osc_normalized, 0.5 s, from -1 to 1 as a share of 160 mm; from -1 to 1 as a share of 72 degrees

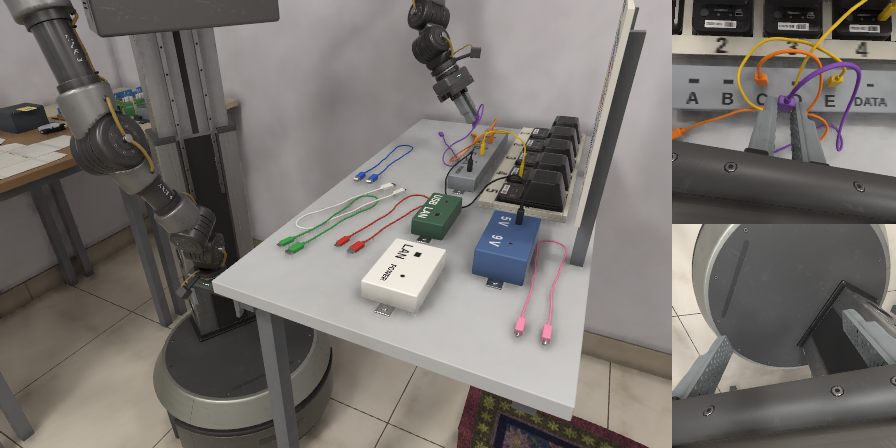R 130 -71 506, -20 6 -98, -76 -64 11, 110. L 278 621 907, 51 28 -81, 34 -93 -11, 15. Base. Camera 1084 -253 1239, -76 43 -48, 51 86 -4

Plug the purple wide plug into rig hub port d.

[0.000, 0.000, 0.000, 0.000, 0.000, 0.000, -1.00, 0.164, 0.098, -0.165, -0.015, -0.136, 0.095, 1.00, 0.000, 0.000, 0.000]
